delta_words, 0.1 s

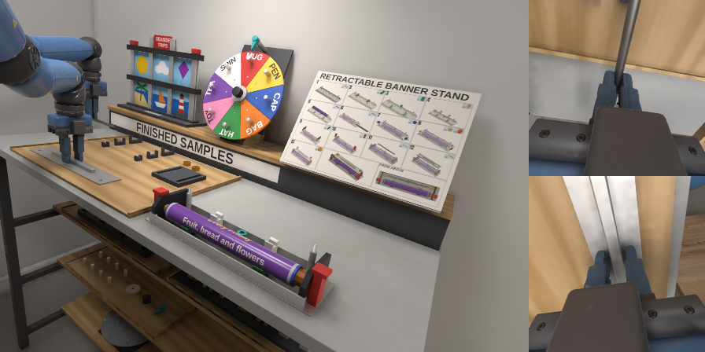R -504 309 839, 0 100 0, -53 0 -85, 23. L -585 239 1096, 0 100 0, -54 0 -84, 9. Base. Camera 1258, 5 32 95, 99 -15 0

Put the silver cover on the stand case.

R down 3 tipaway 0 L right 0 tipaway 0 close 9 B500500500
